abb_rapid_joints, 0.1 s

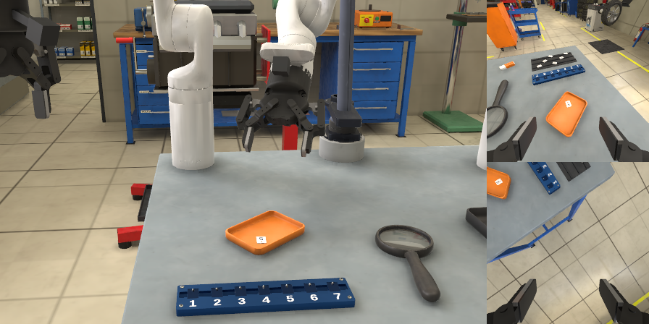R joints -8 20 25 101 -17 57 102, 471 -500 220, 12 4 -99, 88 -47 9, 85. L joints 74 46 -21 108 -91 -64 35, 309 -159 127, 77 -18 -61, -23 -97 0, 85. Camera 1065 -184 385, -93 -3 -35, -4 100 0
T_ROB_R: MoveAbsJ [-7.6,20.4,25.2,100.7,-16.9,56.8,102.0], vmax, fine, tool0;
T_ROB_R: g_MoveTo 85.3;
T_ROB_L: MoveAbsJ [74.1,45.5,-21.3,108.5,-91.4,-64.3,34.8], vmax, fine, tool0;
T_ROB_L: g_MoveTo 85.3;

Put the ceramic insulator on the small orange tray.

Stop;
